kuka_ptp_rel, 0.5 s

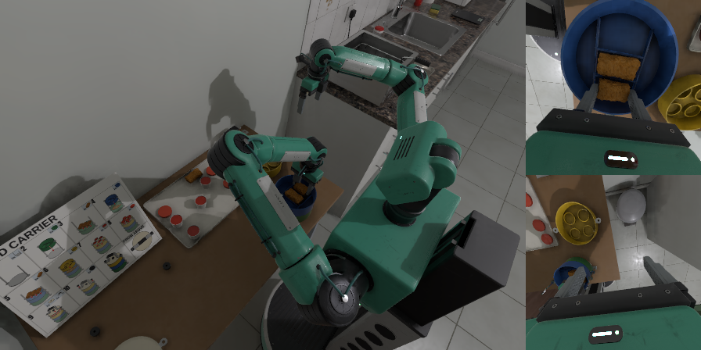R joints 114 61 -92 107 -73 104 -132, 525 -339 310, 0 0 -100, 0 -100 0, 110. L joints 112 -8 -112 106 -73 61 13, 373 -148 98, 0 0 -100, 100 -5 0, 57. Torso joints 577. Base. Camera 93 538 1034, 36 -52 -78, -76 -65 8

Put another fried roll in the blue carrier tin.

R: PTP_REL {A1 0.06, A2 -0.09, A3 0.02, A4 -0.14, A5 0.06, A6 0.09, A7 -0.03}
L: PTP_REL {A1 -0.29, A2 -0.64, A3 -1.34, A4 -0.15, A5 -0.46, A6 -1.36, A7 0.21}
L: GRIP(55.3)
SET_torso({t1 -1.1})
